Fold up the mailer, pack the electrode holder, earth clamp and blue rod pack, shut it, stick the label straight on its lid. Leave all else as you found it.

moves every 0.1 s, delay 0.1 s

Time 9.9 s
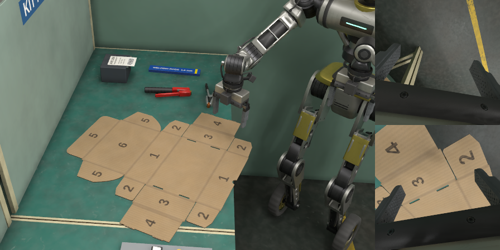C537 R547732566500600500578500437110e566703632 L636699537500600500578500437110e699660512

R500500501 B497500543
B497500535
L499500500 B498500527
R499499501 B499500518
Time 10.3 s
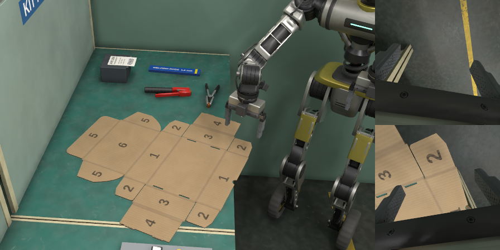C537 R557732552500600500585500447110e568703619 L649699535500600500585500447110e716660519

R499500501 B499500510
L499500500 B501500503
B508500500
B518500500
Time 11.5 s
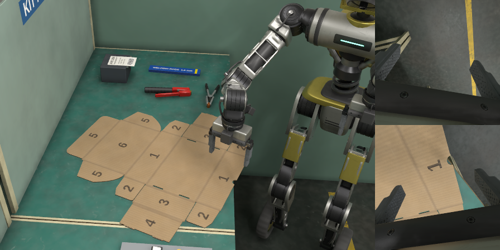C537 R540731514500600500587500451110e550703584 L632699500500600500587500451110e703660490

B567500503
B566500502
B562500502
B558501502
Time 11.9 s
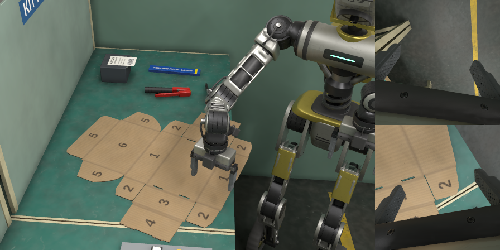C537 R524732484500600500587500451110e532703551 L617699471500600500587500451110e686660458

B552501503
B545500502
L500500501 B537500501
B528500501
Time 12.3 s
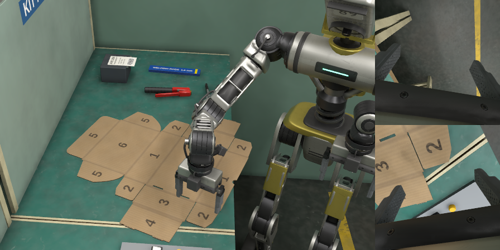C537 R516732467500600500588500452110e524703535 L608699454500600500588500452110e679660444

B518500501
B509500501
B502500498
B499500491
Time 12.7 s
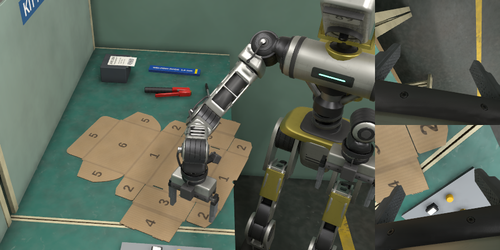C537 R513732461500600500588500452110e520703527 L605699448500600500588500452110e674660436

B499500483
B500500475
B500500467
R499500501 L499500500 B500500459
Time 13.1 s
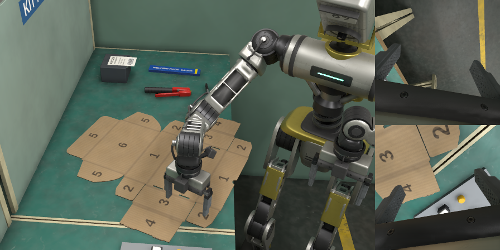C537 R508731468500600500585500447110e519703533 L599699450500600500585500447110e669660434

B500500453
B500500447
B499500441
B499500435
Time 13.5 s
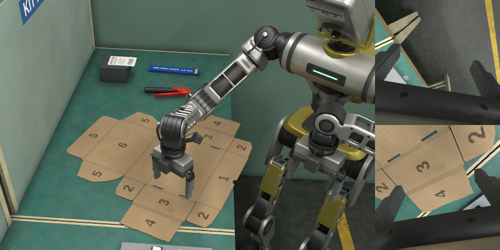C537 R496731490500600500574500433110e518703553 L582699456500600500574500433110e647660428

R500500501 B499500430
B499500427
B499500424
B499500421
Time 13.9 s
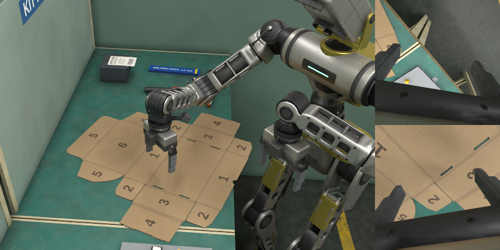C537 R486731520500600500557500418110e522704576 L563699467500600500557500418110e620660426

B499500419
B499500418
L500500501 B499500418
B499500419
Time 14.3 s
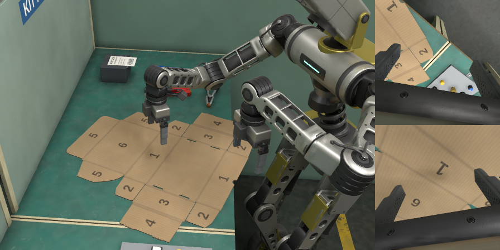C537 R484731551500600500538500407110e530704595 L547699483500600500538500407110e597660429

L500500500 B499500421
B499500424
B499500427
B499501430
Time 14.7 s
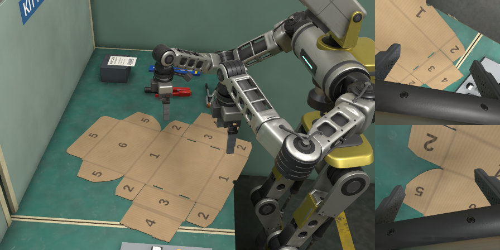C537 R490731588500600500512500401110e548704621 L533699506500600500512500401110e563660442

B499501434
B500500440
B500500446
B500500452
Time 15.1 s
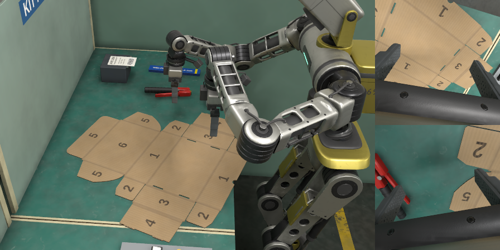C537 R499732612500600500493500400110e563704633 L526699523500600500493500400110e544660455

B499500459
R500500499 L500500499 B499500466
B500500473
R499500499 B500500481
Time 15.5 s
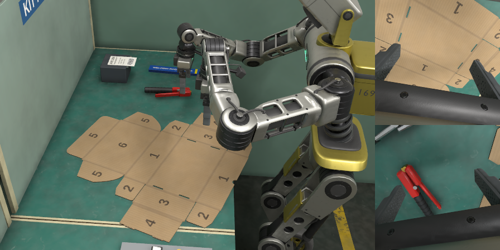C537 R507731625500600500482500402110e573704640 L524699534500600500482500402110e535660464

B500500490
L501500499
hold
hold
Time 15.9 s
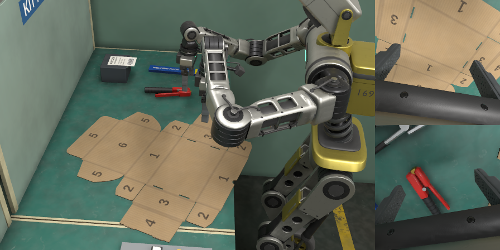C537 R509731627500600500480500402110e574703640 L524699535500600500481500402110e533660466

hold
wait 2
R500499500e499500504 L500499500e500502501
Re497500508 Le499505501
Re496501510 Le499506502
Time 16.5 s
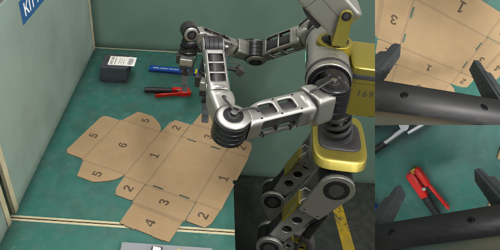C537 R509731627500600500481500402110e574703641 L524699535500600500481500402110e533661466

Re496501512 Le499507502
Re496501512 Le499509503
Re496501511 Le499510503
Re496501510 Le499509503
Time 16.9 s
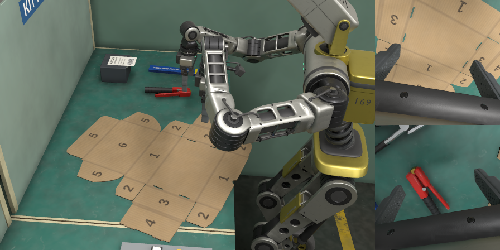C537 R509731627500600500480500402110e573704646 L524699535500600500481500402110e533664467

Re496501510 Le499509503
Re496501508 Le499509503
R500500500e497501507 L500500500e499508503
Re497501505 Le500507502
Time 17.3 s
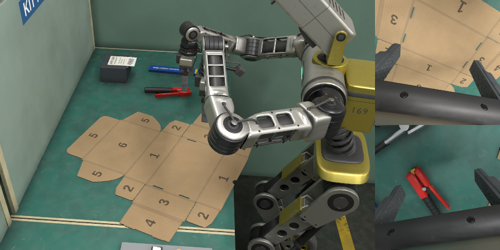C537 R509731627500600500480500402110e571704650 L524699535500600500481500402110e533668468

Re498502503 L500501500e500505502
R500501500 Le500502501
hold
hold
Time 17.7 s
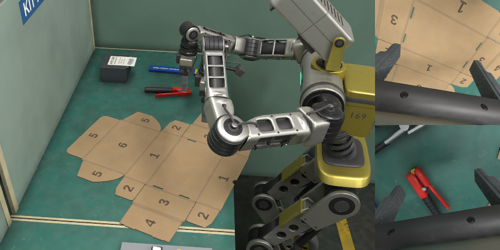C537 R509731627500600500480500402110e570705652 L524699535500600500481500402110e533670469

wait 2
L501502499501498499500
R500500500 L504504498503494496500
L507506498505491494500e506500488
L509507498506487492500e509497483
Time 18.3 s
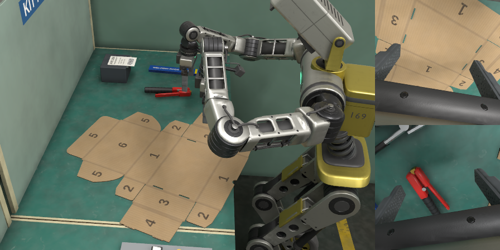C537 R509732627500600500480500402110e570705652 L525700535503600502485502401110e533671467

L511508497507483490500e511499480
L514508498509479487500e514501476
L516507499511475483500e517502474
L517504500512471480500e521502471
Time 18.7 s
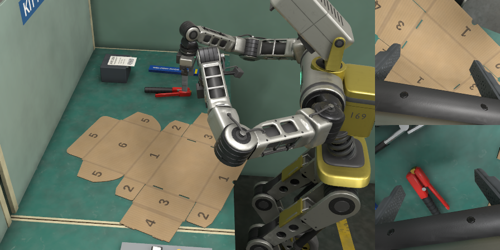C537 R509731627500600500480500402110e570705652 L530703534516598515511513402110e538671459

L516501501513467477500e525503469
L515497502514463473500e529503469
L511491503514459469500e533506468
L504486503515457466500e536506470
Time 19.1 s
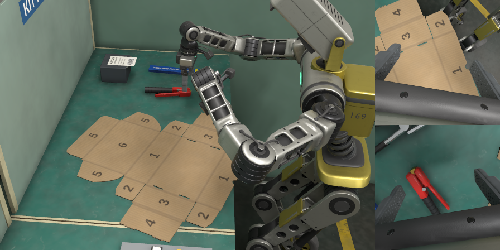C537 R509732627500600500480500402110e570705652 L537704534534583545562516424110e548672445

L496482501516455462500e540507471
L487479498518453458500e544509473
L478478491520452454500e547510477
L470479482522452452500
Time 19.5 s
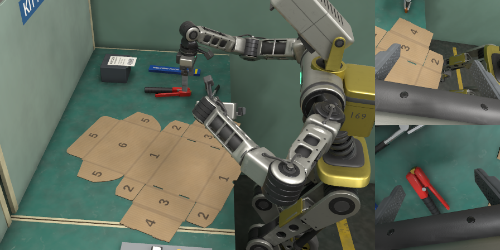C537 R509732627500600500480500402110e570705652 L536696535527548584596478482110e565675432

L463483472524453451500
L460490461527455450500
Re500500500 L461499451530456450500e551514492
L465509443532458451500e550516497
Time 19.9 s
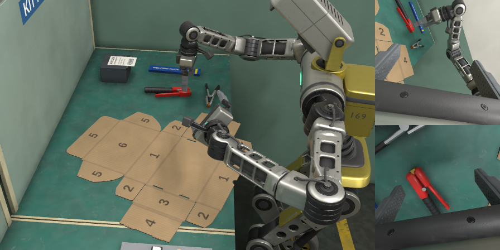C537 R509732627500600500480500402110e570705652 L518689520473508596539410519110e593681423

L472517439534461454500e547516501
L480528438534464456500e544514504
L490534441534466460500
L499539447533469464500
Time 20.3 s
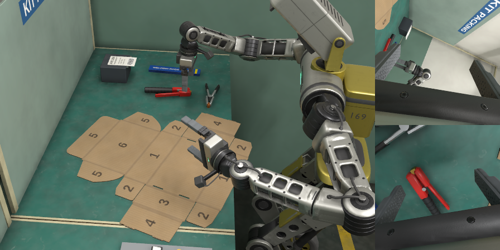C537 R509732627500600500480500402110e570705652 L507697497430503571475405479110e608686423

L507541454532472468500
L512540462529475472500
L515537471525478476500
L515532478521482480500
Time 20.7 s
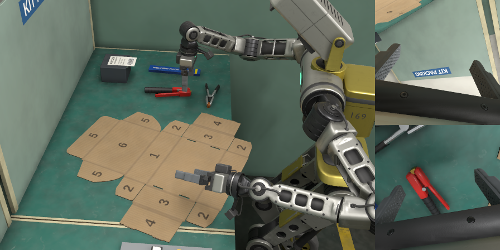C537 R509732627500600500480500402110e570705652 L509716475410521537457454422110e626693428

L514526485517486484500
L512520490513490488500
L508513494508494493500
L503506498503497497500
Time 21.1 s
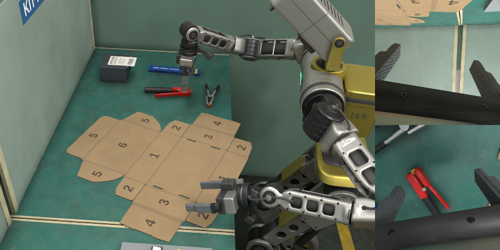C537 R509732627500600500480500402110e570705652 L515727468410534526467483407110e632694431

L500501499501499499500
L500500500
hold
hold
